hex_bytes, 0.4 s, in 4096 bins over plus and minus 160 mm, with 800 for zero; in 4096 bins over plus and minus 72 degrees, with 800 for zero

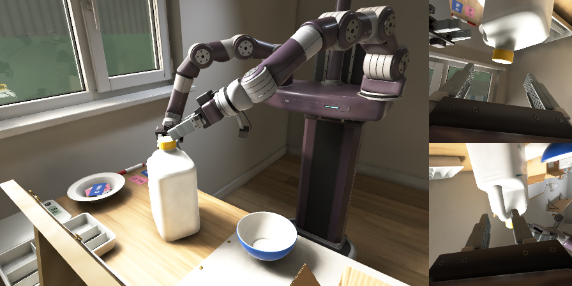R -167 352 823, 5 13 -99, 100 0 5, 40. L -87 225 662, -82 51 27, -31 0 -95, 94. Camera 532, -1 38 92, 100 3 0

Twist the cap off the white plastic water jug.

7FC7F8864800800800922812808841800800800000
